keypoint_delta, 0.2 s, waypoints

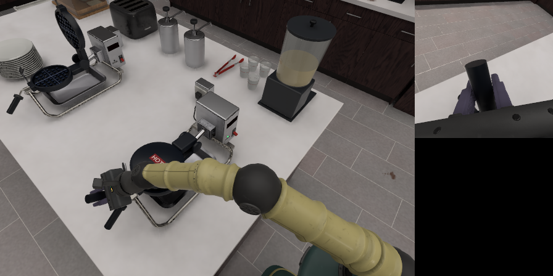R -337 708 311, -80 59 -4, -35 -42 84, 27. Camera 956, 1 79 62, 100 -2 0

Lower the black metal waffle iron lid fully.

R493520493497497528515519483
